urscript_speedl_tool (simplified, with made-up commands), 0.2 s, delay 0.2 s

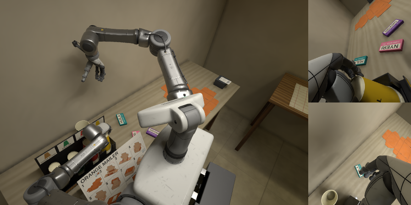R -275 661 843, -30 89 -34, 46 45 77, 104, tips 9 -10 133, 25 112 135, 7 113 135, -11 113 132. L -195 1009 706, -15 98 13, -42 6 -91, 60, tips 12 -12 134, 27 -87 135, 7 -89 136, -11 -45 62. Base. Camera 1164, 9 69 72, 99 -12 0

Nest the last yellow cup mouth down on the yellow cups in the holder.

right: speedl(in_tool([0.005, 0.007, 0.065, -0.07, -0.03, 0.08]), a=5)
right: rq_move(0)
right: set_thumb([0.000, 0.000, 0.000])
right: set_index([0.000, 0.000, 0.000])
right: set_middle([0.000, 0.000, 0.000])
right: set_ring([0.000, 0.000, 0.000])
left: speedl(in_tool([-0.012, -0.003, -0.077, 0.00, 0.00, 0.00]), a=5)
left: rq_move(67)
left: set_thumb([-0.003, 0.029, 0.000])
left: set_index([-0.005, -0.036, 0.001])
left: set_middle([0.000, -0.028, 0.001])
left: set_ring([0.000, 0.003, 0.024])
set_base([0.000, 0.000, 0.00])
